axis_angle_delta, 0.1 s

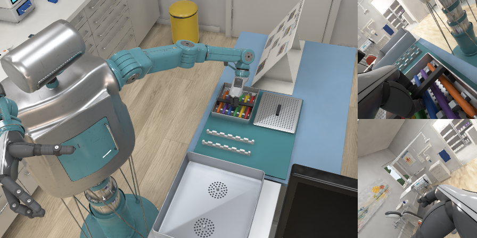R 510 -152 706, 83 55 -10, 54 -84 -11, 96, tips 15 -12 123, 21 106 124, 4 106 125. L 162 666 27, 3 -1 -100, -52 85 -2, 0, tips 15 -44 122, 17 -54 124, 7 -43 72. Base. Camera 947 -158 1233, -55 36 -75, 63 77 -9

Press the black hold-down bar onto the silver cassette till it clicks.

right position: 0.0 0.0 0.0
left position: -0.1 0.0 0.0; thumb: 0.4 -2.5 -1.3; index: 0.5 2.5 -1.3; middle: 0.0 0.0 -0.3
base: 0.0 0.0 0.0
